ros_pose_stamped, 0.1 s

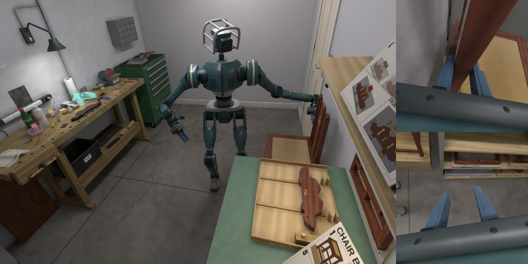R 451 -246 896, 34 57 -75, 93 -10 35, 41. L 127 681 807, 85 -17 -50, -20 -98 0, 26. Base. Camera 1620 46 1713, -83 -15 -54, -11 99 -10
right_pose: {position: {x: 0.4511, y: -0.2460, z: 0.8965}, orientation: {x: -0.659, y: -0.665, z: -0.343, w: 0.083}}
right_gripper: {position: 0.0407}
left_pose: {position: {x: 0.1267, y: 0.6808, z: 0.8073}, orientation: {x: 0.862, y: -0.089, z: 0.497, w: 0.049}}
left_gripper: {position: 0.0257}
base: {forward: 0.0000, left: 0.0000, turn_left: 0.000}

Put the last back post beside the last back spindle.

right_pose: {position: {x: 0.4511, y: -0.2461, z: 0.8965}, orientation: {x: -0.659, y: -0.665, z: -0.343, w: 0.083}}
left_pose: {position: {x: 0.1267, y: 0.6808, z: 0.8063}, orientation: {x: 0.863, y: -0.089, z: 0.496, w: 0.049}}
left_gripper: {position: 0.0407}
base: {forward: 0.0001, left: -0.0002, turn_left: 0.000}
